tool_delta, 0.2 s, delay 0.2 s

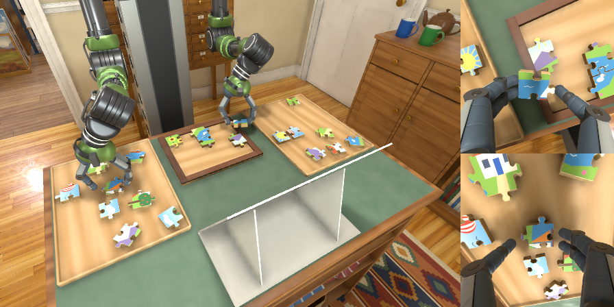R -319 546 474, 1 100 0, 95 -1 31, 68, tips 0 -43 145, 12 42 147, -12 42 146. L 38 527 745, 8 96 -28, -100 7 -3, 55, tips 0 36 145, 12 -36 147, -12 -36 147. Base. Camera 585, 1 68 74, 100 -2 0

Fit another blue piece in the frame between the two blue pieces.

R500500500500500500501t500500500i500500500m500500500 L512532517501468449485t500495499i500505500m500504499 B500500500
